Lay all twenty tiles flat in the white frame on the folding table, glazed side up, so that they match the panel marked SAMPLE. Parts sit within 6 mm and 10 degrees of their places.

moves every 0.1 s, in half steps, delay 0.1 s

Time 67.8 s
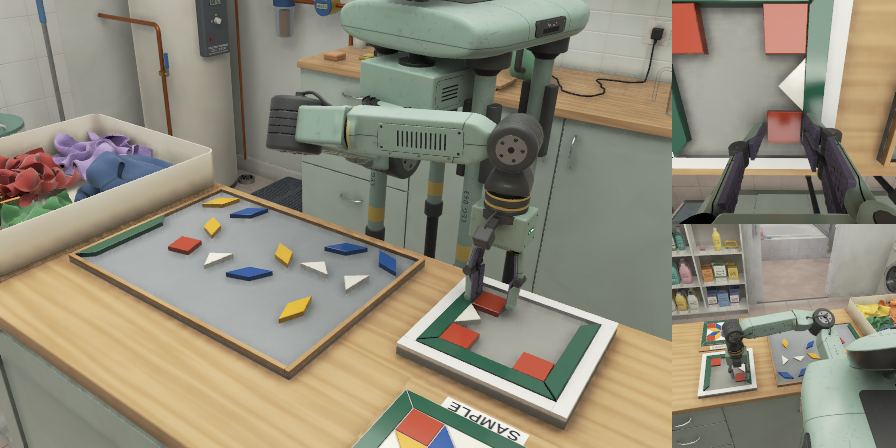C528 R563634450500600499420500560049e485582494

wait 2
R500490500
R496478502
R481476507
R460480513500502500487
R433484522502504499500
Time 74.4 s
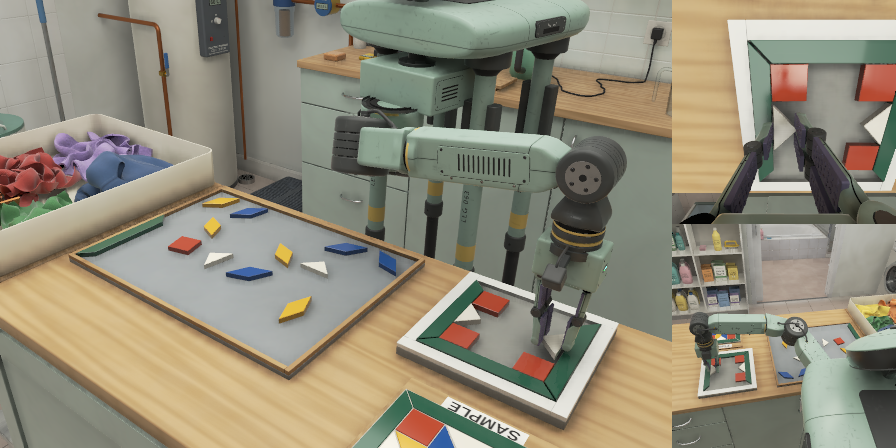C528 R579632422500600500420500560025e512586481

R501506502
R500506500
R500506496
R502504495
hold
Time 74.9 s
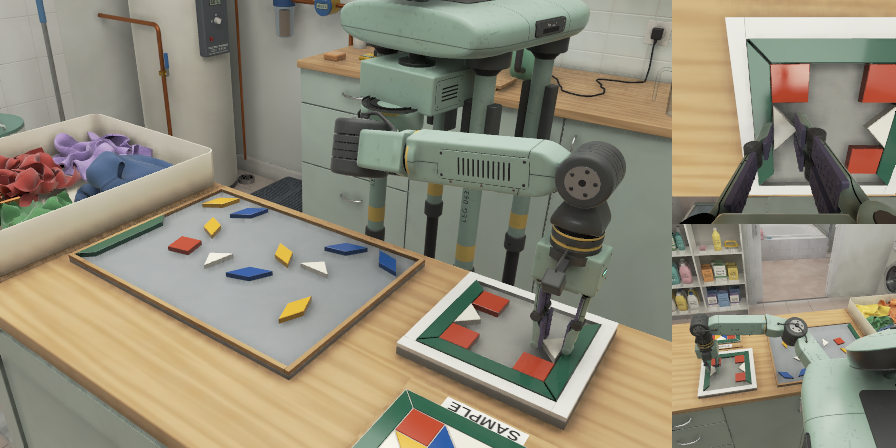C528 R579634422500600500420500560025e512586481

R500500500500498500510
R500500500500498500506
R500500500500500500500
hold
hold
hold
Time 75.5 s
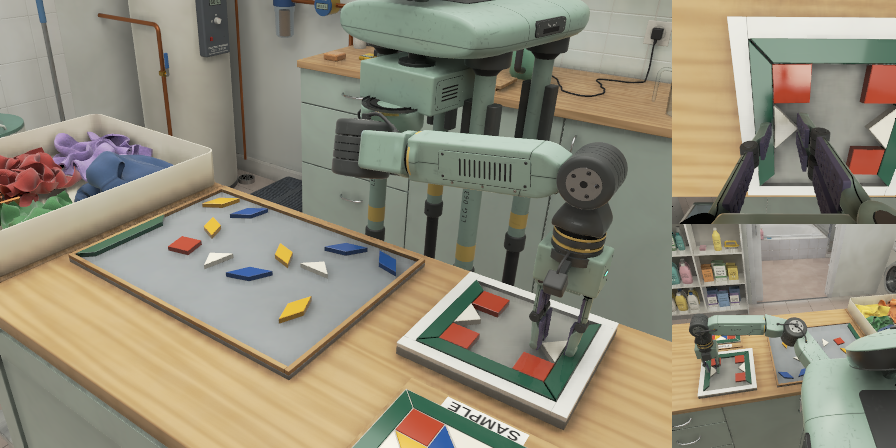C528 R579634421500600500420500560032e512586480

R500490500
R497478504500498500500
R482476513500490500500
R463480525500480500509
R440482541500468500500e429498524
